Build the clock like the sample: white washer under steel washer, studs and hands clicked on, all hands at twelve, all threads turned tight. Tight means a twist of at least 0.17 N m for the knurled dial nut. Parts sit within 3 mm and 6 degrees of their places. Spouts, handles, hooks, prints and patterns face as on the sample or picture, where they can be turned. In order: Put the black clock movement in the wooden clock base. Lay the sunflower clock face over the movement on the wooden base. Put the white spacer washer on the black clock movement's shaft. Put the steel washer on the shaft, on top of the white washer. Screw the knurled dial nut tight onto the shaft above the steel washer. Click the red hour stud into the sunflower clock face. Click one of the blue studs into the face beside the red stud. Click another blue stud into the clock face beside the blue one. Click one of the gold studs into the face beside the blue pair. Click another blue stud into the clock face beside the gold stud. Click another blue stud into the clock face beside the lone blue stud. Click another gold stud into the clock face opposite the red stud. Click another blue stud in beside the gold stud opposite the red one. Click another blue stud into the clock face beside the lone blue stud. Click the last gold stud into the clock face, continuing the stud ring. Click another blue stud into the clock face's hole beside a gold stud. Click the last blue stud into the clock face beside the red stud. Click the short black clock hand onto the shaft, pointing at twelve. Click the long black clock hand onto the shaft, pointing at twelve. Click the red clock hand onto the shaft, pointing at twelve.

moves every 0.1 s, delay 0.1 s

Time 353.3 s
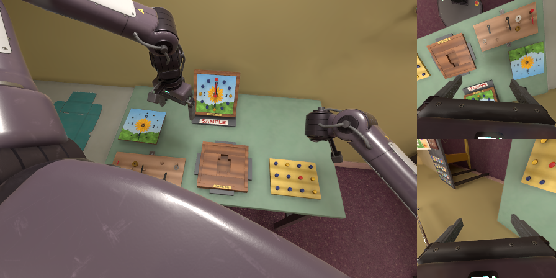C560 R602644345561567542432572484110e603586246 L472640360500600500413500549110e421524329 E529560

R449498509486457504500e513471506
R450497499486459503500e512470505
R458497488486462503500e512468503
R470497478485466503500e513466500
R487497466484472503500e514464495
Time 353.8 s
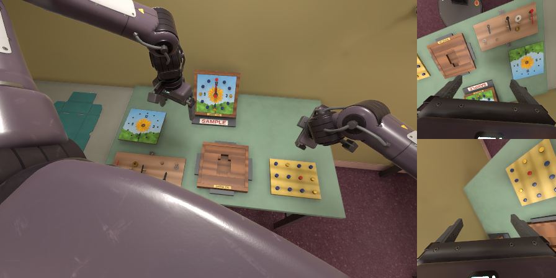C560 R579644343519584551464555424110e611569247 L472641360500600500413500549110e422524329 E529560

R505495457484480503500e515461489
R521493452484489503500e514464484
R531491451484497503500e512466482
R535489452485504503500e510470482
R534488454487508503500e508474480
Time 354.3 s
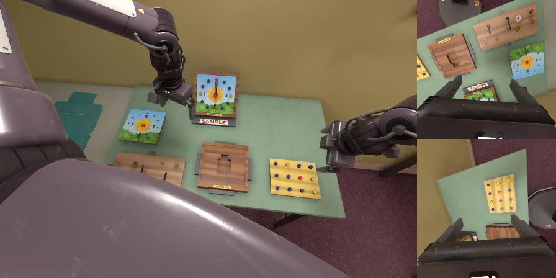C560 R590640317507596526476527407110e619549237 L472641361500600500413500549110e421524329 E529560

R530488456489509503500e507478478
R525487459490510503500e505479480
R520488462491510503500e503483483
R516489467492509503500e502487485
R511490472493508503500e501491489
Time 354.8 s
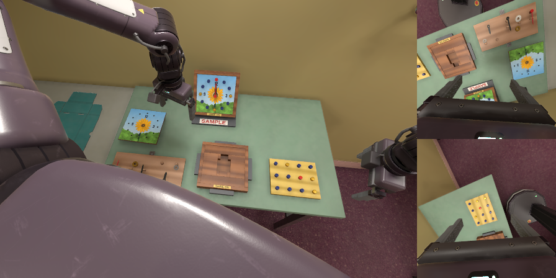C560 R603634296504600507459508409110e622539225 L472640361500600500413500549110e421524329 E529560

R508492477495507503500e501492489
R505494482496505502500e500494494
R503496487497503502500e500495496
R501498492498502501500e500498500
hold
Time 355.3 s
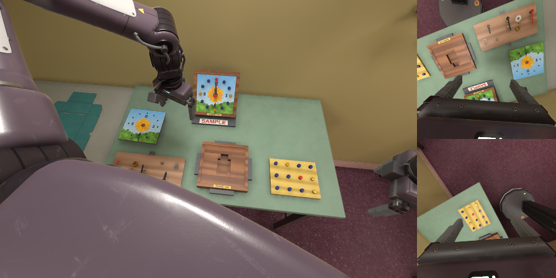C560 R606632287500600500451500413110e622536220 L472641361500600500413500549110e421524330 E529560

hold
hold
hold
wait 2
R499498498
hold
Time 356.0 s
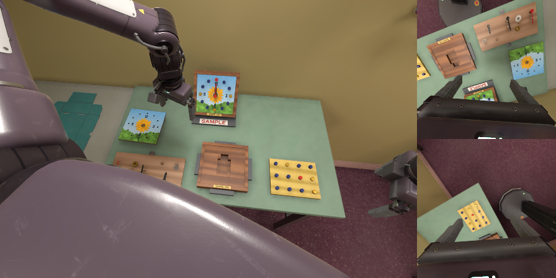C560 R606632287500600500451500413110e622536220 L472641361500600500413500549110e421524330 E529560

hold
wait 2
L498499500
L494498501501500501500
L490496502501499501500
L486495502501499501500
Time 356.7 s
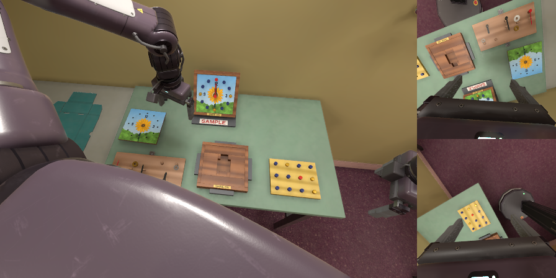C560 R606632287500600500451500413110e622536220 L470640361499600501413499549110e421524329 E529560

R499499498 L482495503501498502500
L480494503501498503500
L477493503501498503500
L474492503501498503500
L472492503501497503500
